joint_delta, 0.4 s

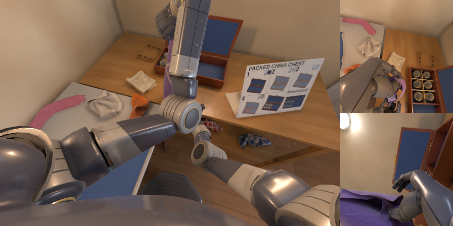R joints -32 39 49 18 143 -64 -69, 655 20 962, 47 70 54, 83 -56 0, 43, tips 15 18 124, 24 76 125, 6 76 125, -10 40 67, -21 39 59. L joints -42 77 26 69 -67 -105 108, 627 82 1218, 70 -18 -69, 12 -92 37, 0, tips 16 -53 120, 26 -58 126, 4 -46 121, -10 -43 56, -22 -41 51. Torso joints 631. Base. Head 9 59. Camera 102 10 1477, 51 8 -86, 16 -99 0

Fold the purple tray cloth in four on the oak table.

R498491499525497515515501t500500500i500501500m500500500r500500500l500500501 Lt502484491i495517492m501504497r499500500l500500500 B500500500
